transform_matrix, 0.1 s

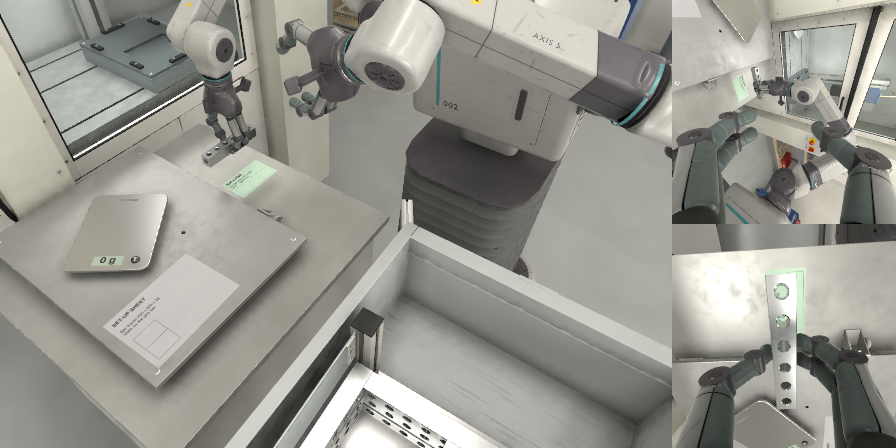R 421 -477 848, 0 -1 -100, 0 100 -1, 19, tips 0 -18 145, 12 18 146, -12 18 147. L 523 -178 1166, -23 -83 -50, -13 -49 86, 59, tips 0 39 145, 12 -38 146, -12 -37 146. Camera 1008 244 1529, -56 -40 -73, -58 81 0
right matrix: -1.000 -0.001 0.005 0.421 -0.001 1.000 -0.007 -0.477 -0.005 -0.007 -1.000 0.848; gripper: 0.019; thumb: 0.000 -0.018 0.145; index: 0.012 0.018 0.146; middle: -0.012 0.018 0.147
left matrix: 0.965 -0.130 -0.228 0.523 -0.262 -0.488 -0.833 -0.178 -0.003 0.863 -0.505 1.166; gripper: 0.059; thumb: 0.000 0.039 0.145; index: 0.012 -0.038 0.146; middle: -0.012 -0.037 0.146

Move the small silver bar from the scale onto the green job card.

right matrix: -1.000 -0.001 -0.004 0.388 -0.001 1.000 -0.005 -0.470 0.004 -0.005 -1.000 0.816; gripper: 0.004; thumb: 0.000 0.007 0.133; index: 0.012 -0.001 0.139; middle: -0.012 -0.002 0.138
left matrix: 0.965 -0.130 -0.227 0.522 -0.261 -0.489 -0.832 -0.177 -0.003 0.863 -0.506 1.166; gripper: 0.060
